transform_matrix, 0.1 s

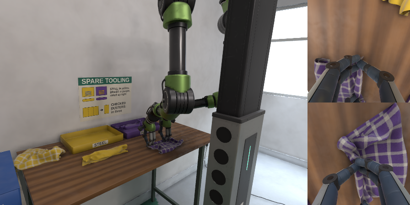R 351 -34 866, 0 0 -100, -100 0 0, 0, tips 0 -5 144, 12 1 141, -12 6 147. L 348 103 871, 0 -1 -100, 100 0 0, 0, tips 0 5 144, 12 -5 147, -12 -4 146. Base. Camera -430 777 1344, 73 -66 -21, -66 -75 4
right matrix: 0.001 -1.000 0.002 0.351 -1.000 -0.001 0.002 -0.034 -0.002 -0.002 -1.000 0.866; gripper: 0.000; thumb: 0.000 -0.005 0.144; index: 0.012 0.001 0.141; middle: -0.012 0.006 0.147
left matrix: 0.000 1.000 -0.003 0.348 1.000 0.000 -0.005 0.103 -0.005 -0.003 -1.000 0.871; gripper: 0.000; thumb: 0.000 0.005 0.144; index: 0.012 -0.005 0.147; middle: -0.012 -0.004 0.146
base: 0.000 0.000 0.000

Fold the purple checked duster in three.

right matrix: 0.001 -1.000 0.000 0.348 -1.000 -0.001 0.002 -0.032 -0.002 0.000 -1.000 0.862; thumb: 0.000 0.015 0.131; index: 0.012 -0.005 0.138; middle: -0.012 -0.015 0.136
left matrix: 0.000 1.000 -0.003 0.346 1.000 0.000 -0.004 0.106 -0.004 -0.003 -1.000 0.870; thumb: 0.000 -0.019 0.130; index: 0.012 0.015 0.136; middle: -0.012 0.015 0.136
